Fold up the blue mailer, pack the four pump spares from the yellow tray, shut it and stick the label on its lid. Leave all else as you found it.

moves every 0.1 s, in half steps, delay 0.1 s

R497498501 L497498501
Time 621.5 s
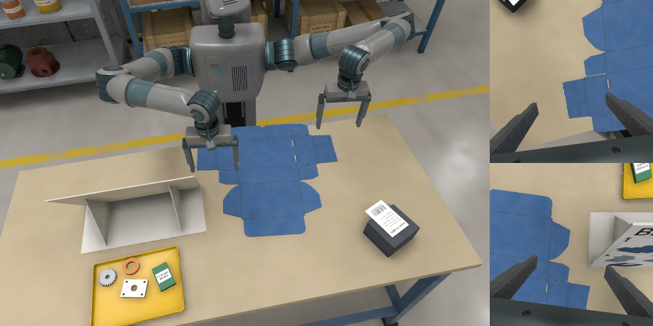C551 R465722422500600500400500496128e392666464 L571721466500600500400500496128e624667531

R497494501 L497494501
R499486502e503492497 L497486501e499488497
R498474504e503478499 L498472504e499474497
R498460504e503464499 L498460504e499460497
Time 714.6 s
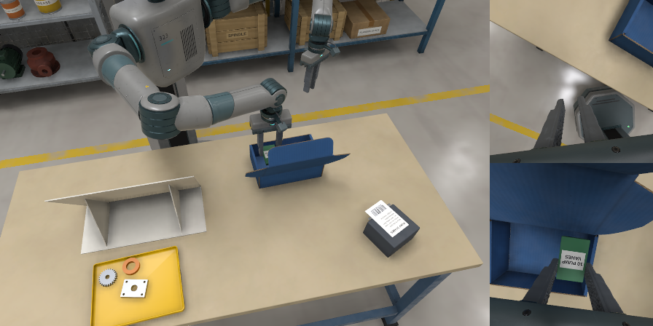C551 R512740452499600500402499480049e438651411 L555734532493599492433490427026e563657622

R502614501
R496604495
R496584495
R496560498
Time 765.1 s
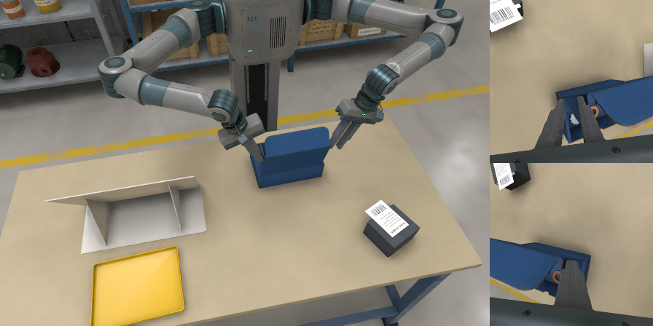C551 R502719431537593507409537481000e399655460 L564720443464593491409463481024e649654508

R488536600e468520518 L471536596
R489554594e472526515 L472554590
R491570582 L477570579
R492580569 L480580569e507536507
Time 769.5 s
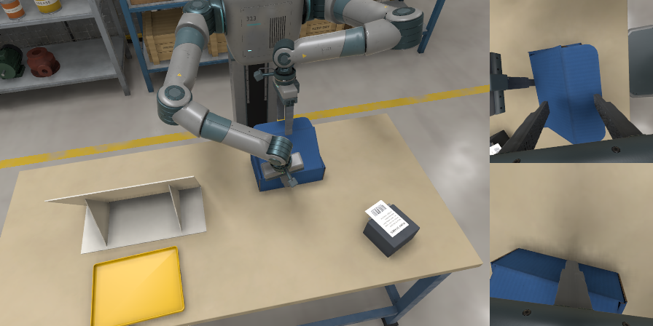C551 R526757431516596524404521480000e439673448 L525721468504599483480517597085e605637481

hold
R500498502
L500500502
L500504502
L500512500
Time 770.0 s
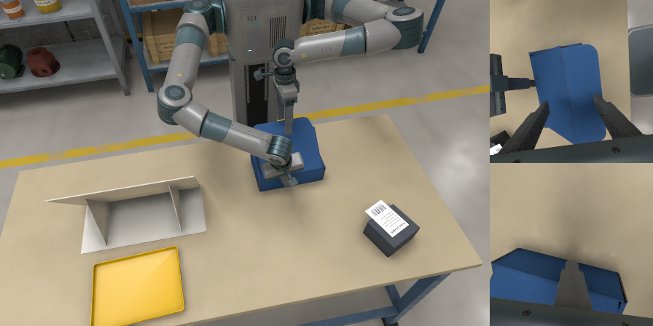C551 R526757431516596524404521480000e439673448 L525721468504598483481518596085e605637481

L500526498500498500500
L501540494e497526492
L504550483e499532492
L507552471
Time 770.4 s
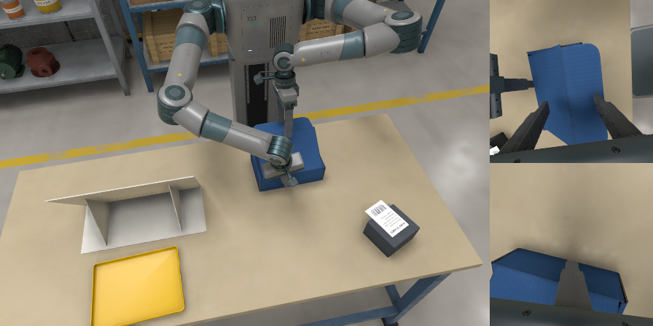C551 R526757431516596524404521480000e439673448 L525726467504598483480518596085e605640480

L510554463
L509556461
L507560475
L503560492500500500500
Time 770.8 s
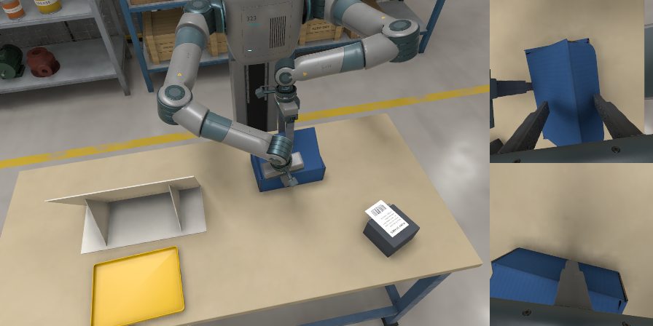C551 R526757431516596524404521480000e439673448 L526735461503599484480517596086e605647479

L499548510510500503500
L498534520523500503500
L497526523527500505500
L497530523525500505500
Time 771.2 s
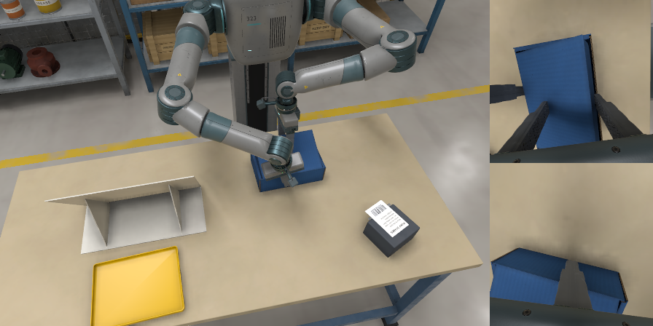C551 R526757431516596524404521480000e439673448 L526744461502600491480509597086e606655478

L496526521521500504500
L498518516514500502500
hold
L499504510504500502500
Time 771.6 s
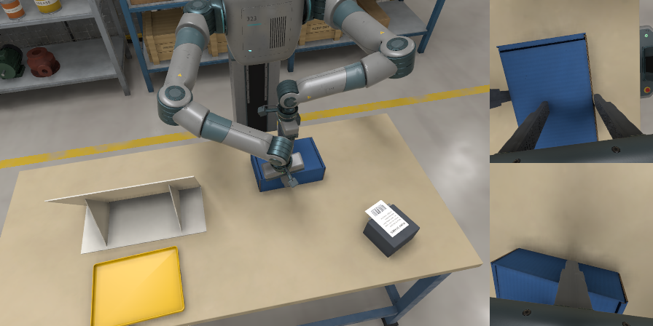C551 R526757431516596524404521480000e439673448 L526748463500600501479499598086e606659478

hold
hold
R500496500 L499492508502500500460
R500494498 L499482508502500500460
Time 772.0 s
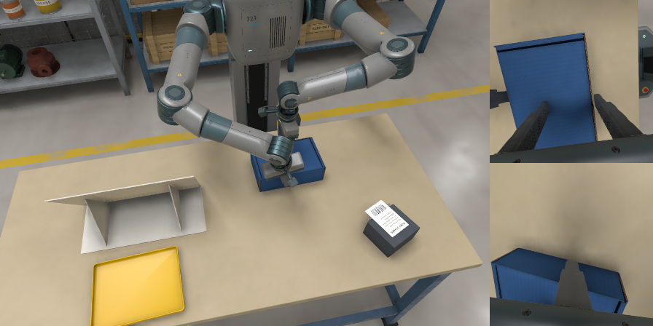C551 R526757431516596524404521480000e439673448 L526749464500600502479498598086e606659478

R501488494 L500464504502500500460
R501484492 L508450497500502502474e511470507
R503478492 L528448481487510508500e547466523
R501470492 L554456459469520514500e586474542
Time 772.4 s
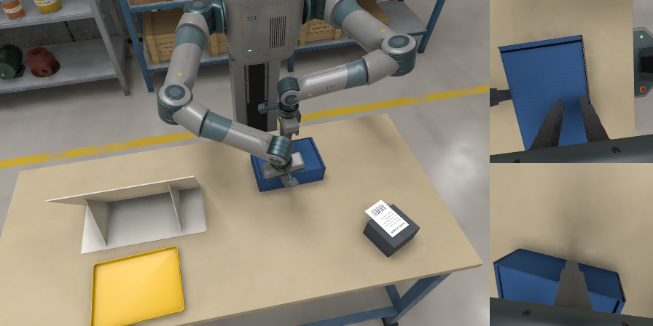C551 R526756430516596524404521480000e440672448 L526744464500600503480497598030e607656478

R504462496 L583476438454528519500e625500566
R504454498 L604492423446534522500e649522589
R504452498 L610506421444536523500
R502452496 L604512421444536523500
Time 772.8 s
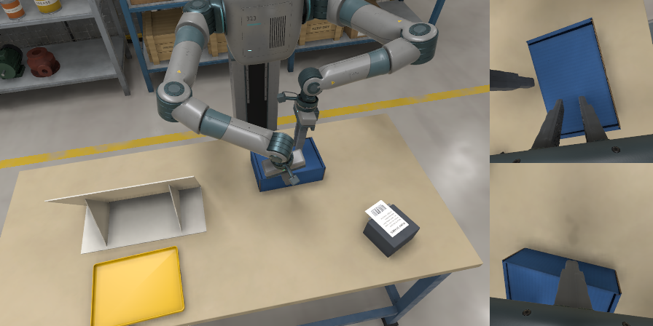C551 R527749429516596524404521480000e440668447 L541739452485596476497524597030e634656494

R500452498 L591512431446534520500
R498452502 L579512438448534520500
R496456515496502500500 L572512445450532520500
R495458523490502503500e488462503 L572514445450532520500
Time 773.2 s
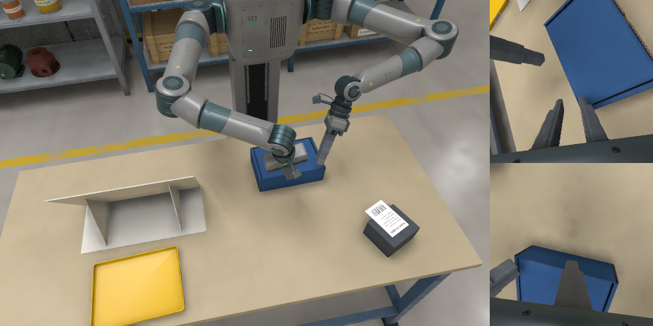C551 R527742428516596524404521480000e439664447 L556741440468583455510551586030e650665509

R493460529486502504500e488458503 L576516445450532520500e555540588
R494464533486502504500e488460503 L576518447450530520500e535518560
R494466533488502503500 L573514449454528520500e515488526
R494472531490502503500 L565514454458524517500e497466490
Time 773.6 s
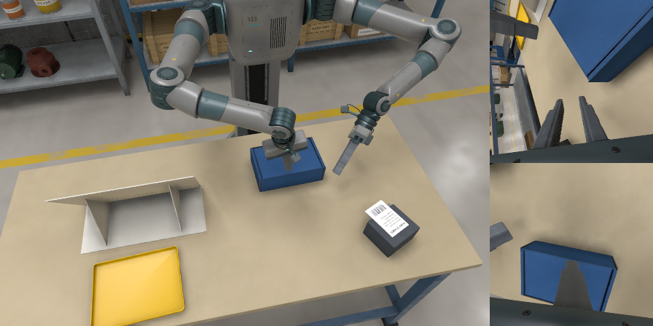C551 R526734433514598517403517480000e436657448 L570744430448562441518575564030e661672526

R493472529490500503500e498486502 L567506450458522517500e484474470
R491468529490500503500e495472505 L573506449456524517500e480512468
R492464533488502503500 L573510453456530517500e479560472
R494464533488502503500 L572516461458530517500e472590469
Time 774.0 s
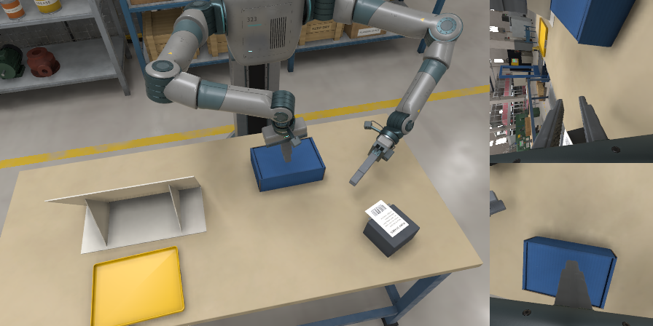C551 R525730438512599510403514480000e435652449 L582746421433539436516591538030e660668523

R494470533490502503500 L566516466460528517500
R495476523492502503500 L551510474469520514500
R494484517494500501500 L532504482479514509500
R495490511 L513498492489506505500
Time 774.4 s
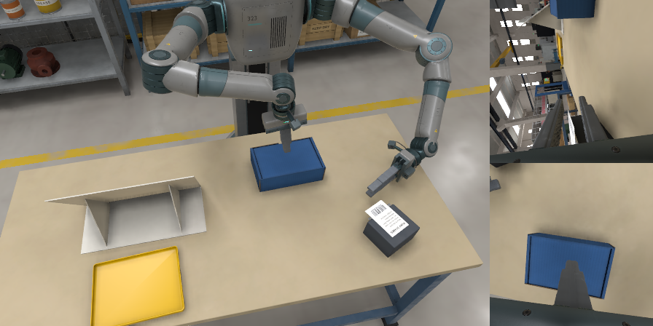C551 R525724443510599502402510481000e434644450 L596750414419515444511599511030e653685517

L504496498
hold
hold
hold
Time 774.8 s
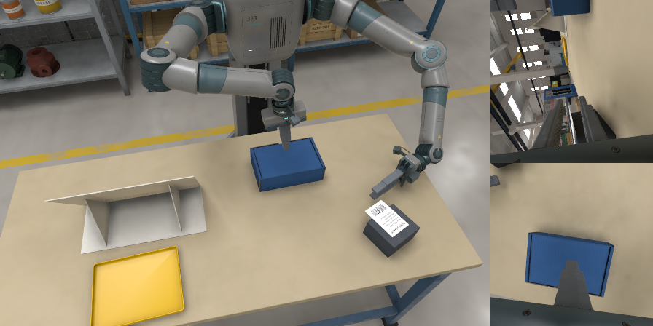C551 R525723444510599501403510480000e433644450 L597750413418512445509599507030e653687516

hold
L496496502
R496498500
L496496502
hold
R496500502
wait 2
L497496494
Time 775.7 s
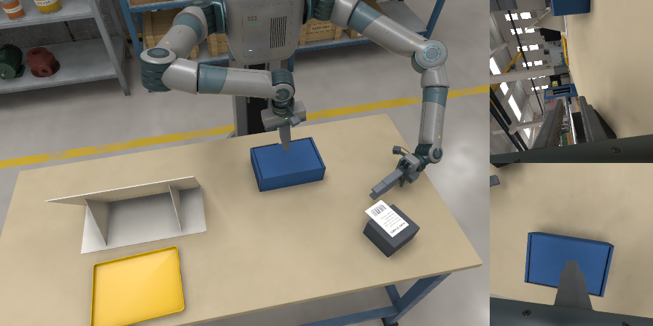C551 R524723444510599502403510480000e433644450 L597750413418512445509599507030e653687516

L498496486498500498500
L501496474
L504496463
L506496461
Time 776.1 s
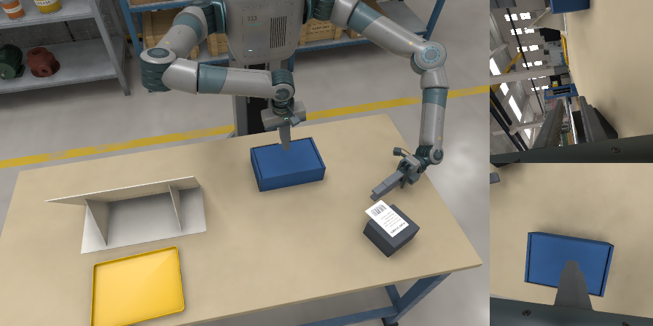C551 R524723444510599502403510480000e433644450 L597750410418512445510599507030e650688513

L504496465
L503498477
L502498486
hold
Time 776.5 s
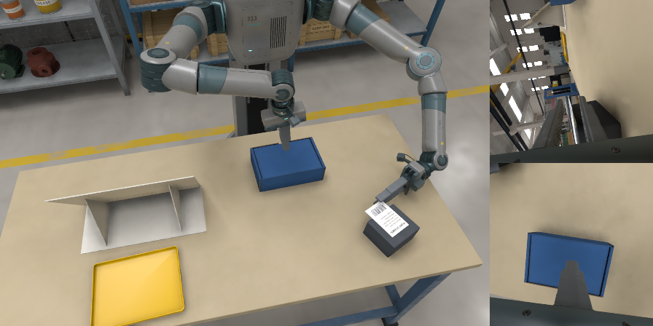C551 R524723444510599502403510480000e433644450 L598750404418512445510599507030e646690509

L498496498
hold
hold
L498496502500500498471
hold
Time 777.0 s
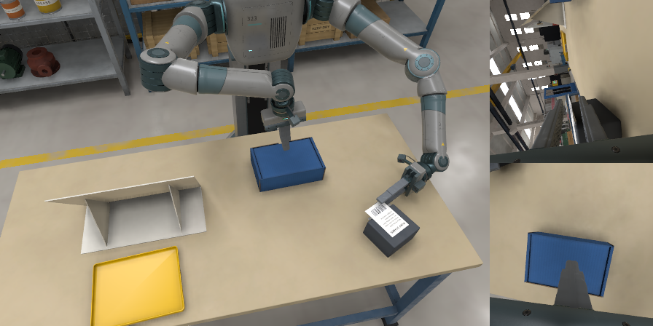C551 R524723444510599502403510480000e433644450 L599750403418512444510599507030e646690509

L498498502
hold
L496498502
L498484502
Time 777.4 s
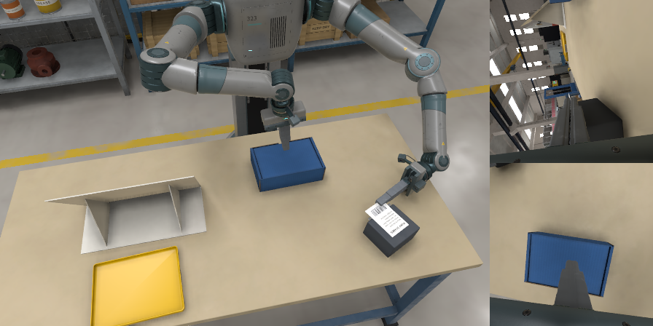C551 R524723444510599502403510480000e433644450 L599749403418512445511599506000e646690508

L498466502e506472497
L500442500
L495430505
L471428526500504500500
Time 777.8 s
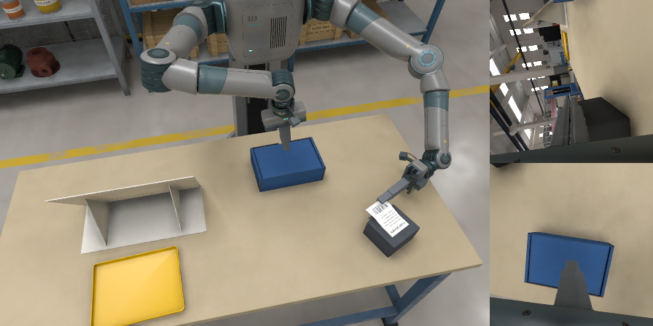C551 R524723444510599502403510480000e433644450 L599743403418512444511599507000e649683510

L440436551500508500500
L414458575500512500500
L401480586500514500500e523476527
L400492588500516500500e514488516
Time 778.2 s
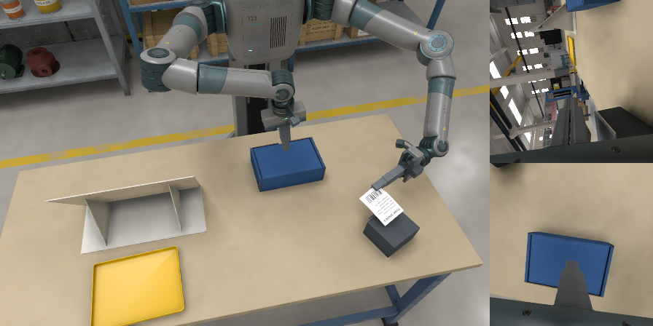C551 R524723444510599502403510480000e433644450 L590734410416513447511599506000e654676515

L401496584500518500500e507494509
L401498584500518500500e505502507
L398498589500518500500e502504504
L396498593500518500500e500504500
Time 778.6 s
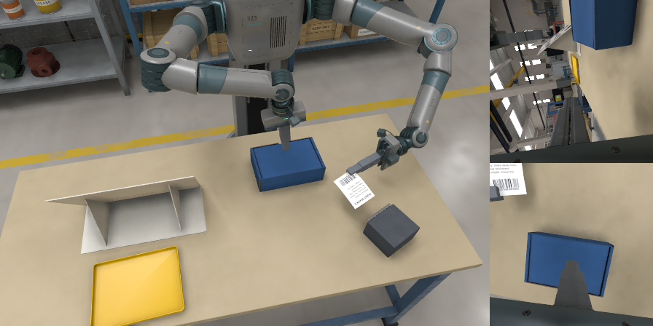C551 R524723444510599502403510480000e433644450 L570733427411513457512599505000e658674520

L396498593500516500500e500504500
L394498593500516500500
L394498593500516500500
L394496593500518500500
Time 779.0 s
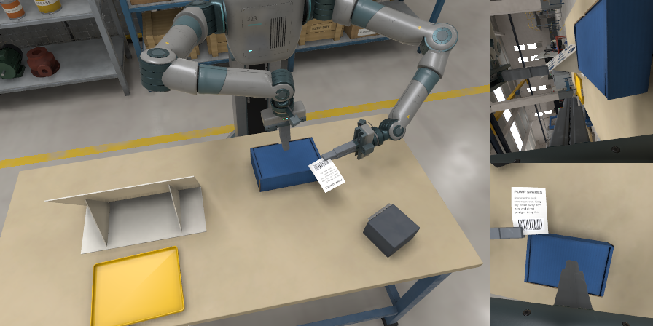C551 R524723444510599502403510480000e433644450 L552733443407513465512599504000e658676521

L394498593500518500500e486522484
L394494591500518500500e481524478
L398494589500516500500e479526476
L420508570500512500500e477536478
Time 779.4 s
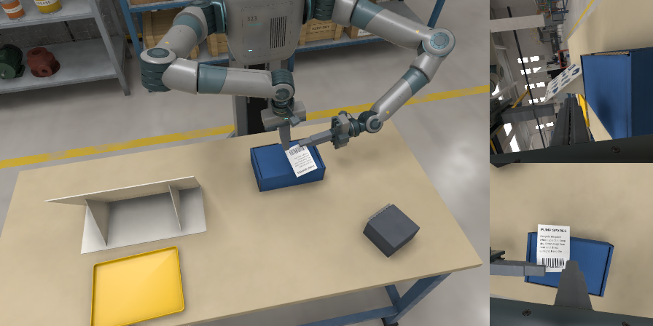C551 R524723444510599502403510480000e433644450 L533733459404513475512599503000e656680518

L449530548500508500500e480540484
L477546523e482538488
L495550507e485532490
L500540502e487524491
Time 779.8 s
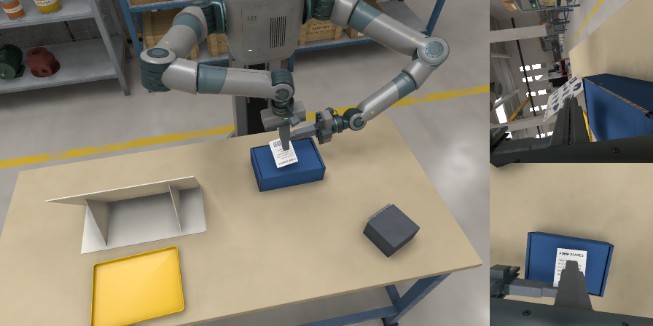C551 R524723444510599502403511480000e433644450 L524738467403513480512599502000e653687517

L500526500e491516493
L498512502e493508495
hold
hold
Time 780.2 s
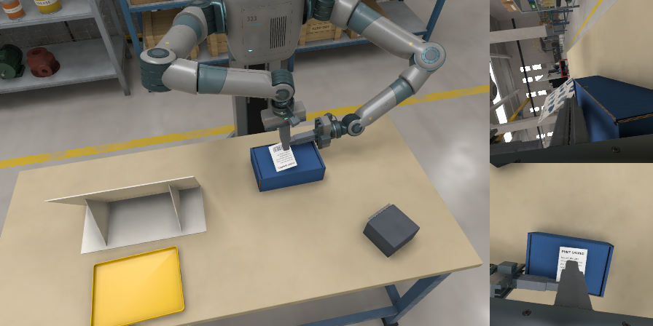C551 R524723444510599502403510480000e433644450 L524743467403512480512599502000e652689516

hold
hold
hold
hold
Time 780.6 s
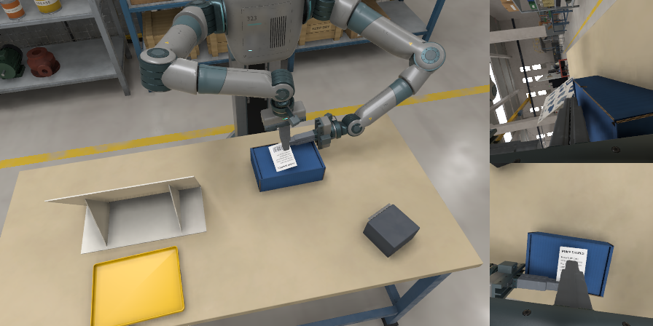C551 R524723444510599502403510480000e433644450 L524743467403512480512599502000e652689516

hold
L500500502
hold
hold
hold
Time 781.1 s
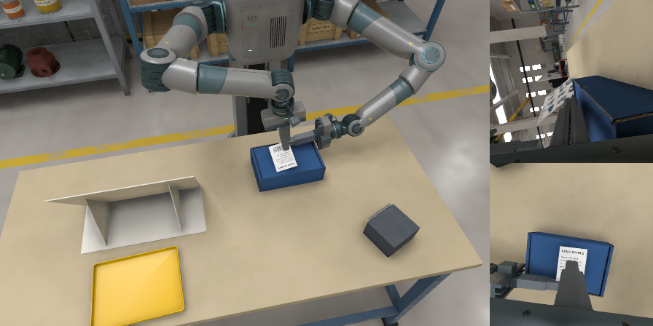C551 R524723444510599502403510480000e433644450 L525743467403513480512599502000e652689517

R498510502500500502500
R498528500498500504500
R498558500497502508500
R500582498497502512500
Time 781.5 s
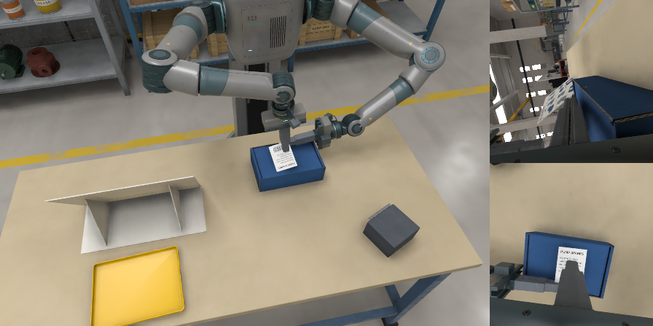C551 R524726444509600501402509480000e434645450 L525743467403513480512599502000e652689517

R500594500498500514500
R498592500497500512500e545542491
R498574500e532534494
R498552500e518530496
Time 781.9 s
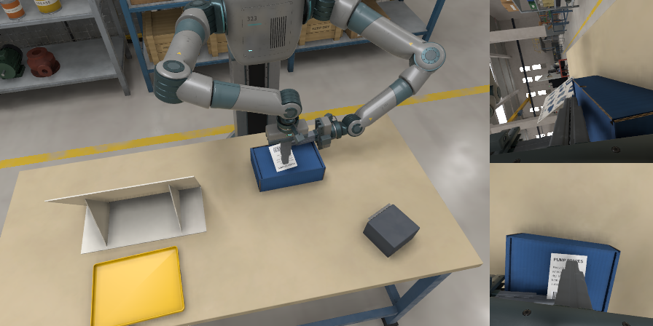C551 R524743443500600500402500480000e441652448 L525743467403513480512599502000e652689517

R498534502
R498522502
hold
hold
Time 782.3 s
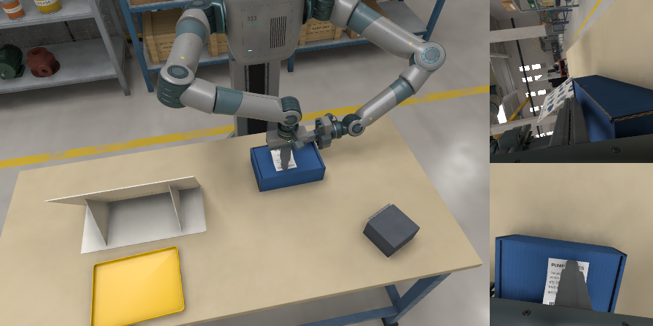C551 R524749443500600500402500481000e443656447 L525743467403513479513599502000e652689517

R498506502 L496498502500502502514
hold
L496498502
hold
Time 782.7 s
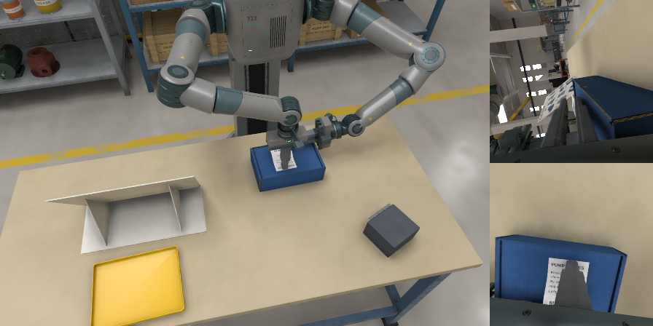C551 R524749443500600499402500481000e443656447 L525743467403512480512599502014e652690517

hold
L497492510
L497488523
L495492543
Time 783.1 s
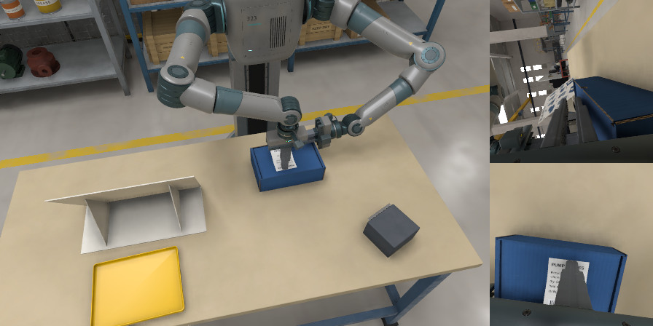C551 R524749443500600499402500481000e443656447 L525742469403512480512599502014e653689517

L493496563
L493492581
L491478592
L491462596e529508557
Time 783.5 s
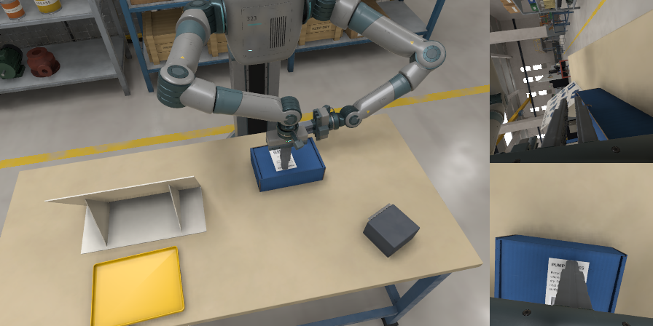C551 R524749443500600499402500481000e443656447 L524741482403512480512599502014e657693526

R498504502 L491454594e529504557
R496494504 L493460575e521502546
R495482511 L494472555e514502533
R492482531 L496484531
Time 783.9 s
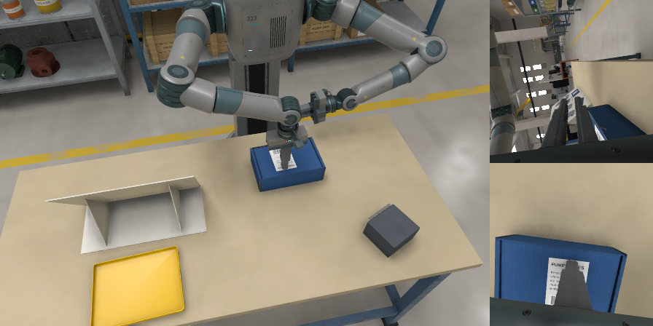C551 R524748444500600499402500481000e442656447 L523734495403512480512599502014e662694536

R489488546
R491508541
R493520523
hold
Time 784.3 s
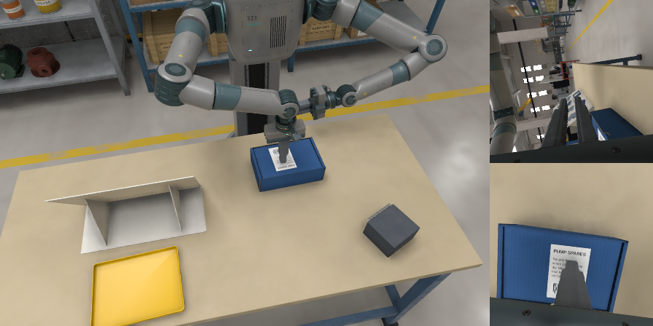C551 R523748450500600499402500481000e441655448 L522733497403512480512599502014e662694537

R498504504
R496490517
R493480529
R490486537
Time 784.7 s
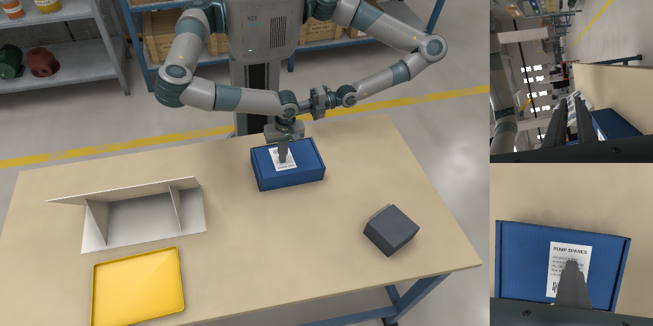C551 R523748452500600500402500481000e441656448 L522733497403512480512599502014e662694537

R490500537 L496498502
R491516527
R495518513
R496502504
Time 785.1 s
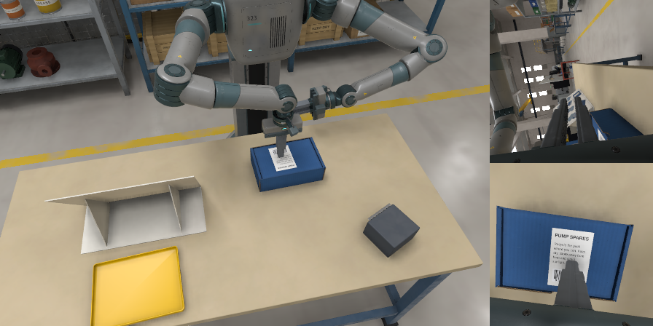C551 R521749457500600499402500481000e441655448 L522733497403512480512599502014e662694537

R497486508
R493480525
R491484541
R491500541
